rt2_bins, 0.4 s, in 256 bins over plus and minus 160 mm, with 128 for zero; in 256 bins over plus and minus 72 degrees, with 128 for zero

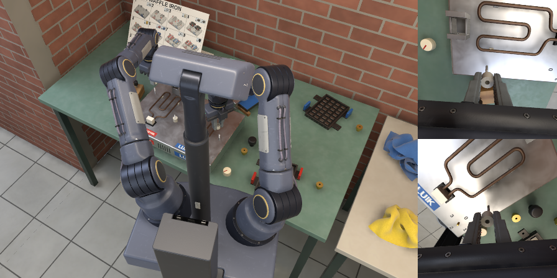R 436 50 976, 0 0 -100, 67 -74 0, 19. L 625 367 977, 0 0 -100, -95 30 0, 18. Base. Camera -486 -137 2096, 60 15 -79, 22 -98 -1

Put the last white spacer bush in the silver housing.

0 125 125 120 128 128 128 255 129 131 120 128 128 128 255 128 128 128
